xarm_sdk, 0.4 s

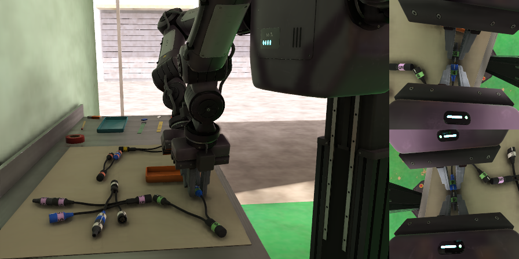R 266 -131 843, 12 55 -83, 98 -19 1, 15. L 274 -90 839, -7 -28 -96, -98 18 2, 16. Base. Camera 620 575 1136, -44 -87 -22, -89 45 0
right.set_servo_cartesian([266.1, -131.2, 842.7, 179.2, -34.2, 79.3])
right.set_gripper_position(113)
left.set_servo_cartesian([274.1, -90.1, 839.5, 178.6, -16.5, -100.2])
left.set_gripper_position(125)
base.move(0.0, 0.0, 0.0)

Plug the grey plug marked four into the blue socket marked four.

right.set_servo_cartesian([269.5, -113.4, 842.1, 179.4, -37.0, 79.1])
right.set_gripper_position(0)
left.set_servo_cartesian([273.0, -93.8, 840.5, 178.6, -17.2, -100.3])
left.set_gripper_position(1)
base.move(0.0, 0.1, 0.0)
